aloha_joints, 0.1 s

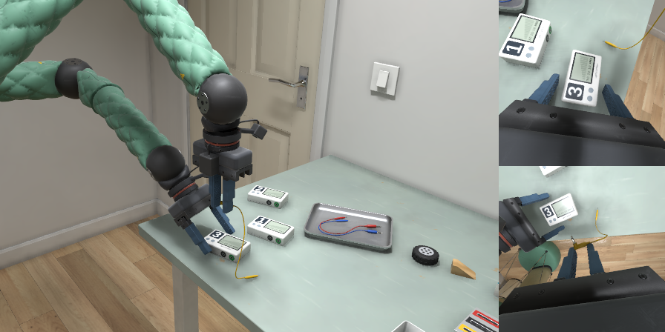R joints 131 -2 108 119 -122 -59 -101, 445 -706 170, 0 0 -100, -1 -100 0, 21. L joints 91 -22 -102 81 -112 38 -145, 513 -633 23, 10 -70 -71, -99 -14 0, 82. Torso joints 526. Camera -114 -1221 592, 71 57 -41, 64 -77 3
[1.590, -0.390, -1.774, 1.412, -1.957, 0.655, -2.531, 0.75, 2.283, -0.032, 1.889, 2.073, -2.127, -1.037, -1.765, 0.19, 0.526]

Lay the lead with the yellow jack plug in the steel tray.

[1.609, -0.385, -1.758, 1.423, -1.941, 0.667, -2.534, 0.75, 2.318, -0.067, 1.835, 2.028, -2.203, -1.120, -1.737, 0.08, 0.527]
